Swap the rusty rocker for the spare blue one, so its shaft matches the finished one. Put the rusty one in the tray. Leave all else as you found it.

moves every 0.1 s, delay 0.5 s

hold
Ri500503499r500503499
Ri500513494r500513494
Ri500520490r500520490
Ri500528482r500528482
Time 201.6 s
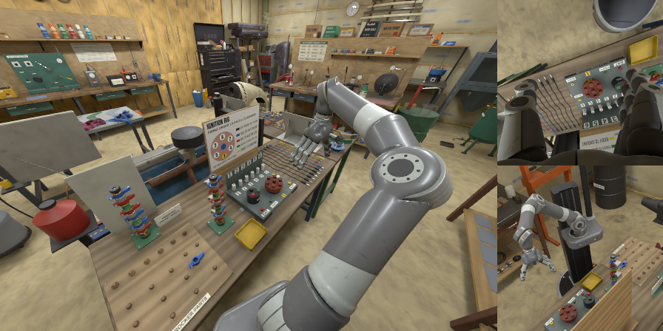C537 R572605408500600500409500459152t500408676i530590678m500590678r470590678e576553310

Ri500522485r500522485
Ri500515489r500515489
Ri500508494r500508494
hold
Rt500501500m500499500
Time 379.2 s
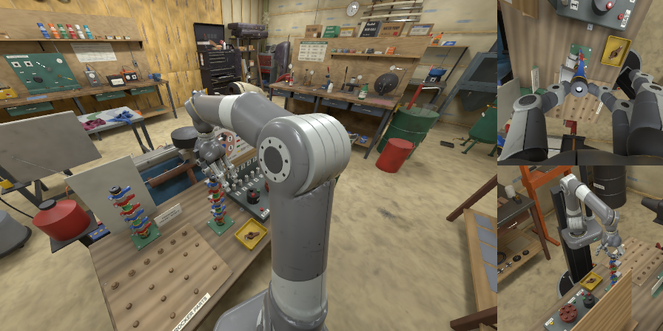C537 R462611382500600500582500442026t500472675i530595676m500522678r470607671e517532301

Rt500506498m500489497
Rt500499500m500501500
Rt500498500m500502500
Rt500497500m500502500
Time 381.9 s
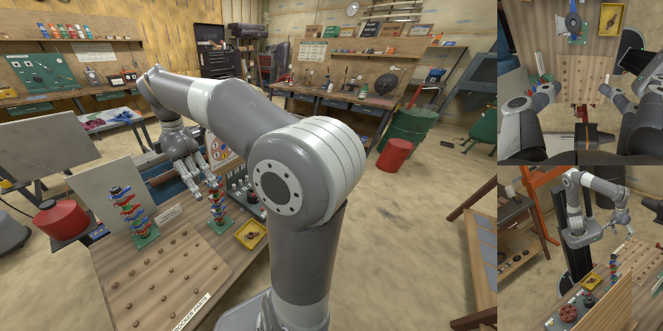C537 R446592359500600500572500431070t500453675i530622659m500546678r470623659e514529288

hold
hold
hold
hold
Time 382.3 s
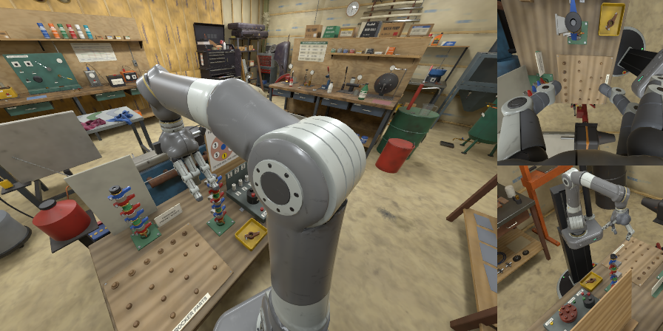C537 R446592359500600500572500431070t500453675i530622659m500546678r470623659e514529288

hold
hold
hold
hold
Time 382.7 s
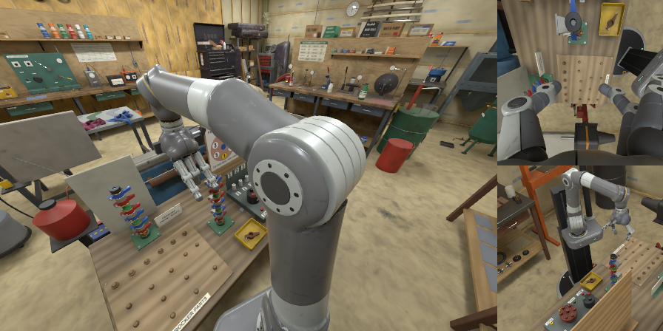C537 R446592359500600500572500431070t500453675i530622659m500546678r470623659e514529288

done
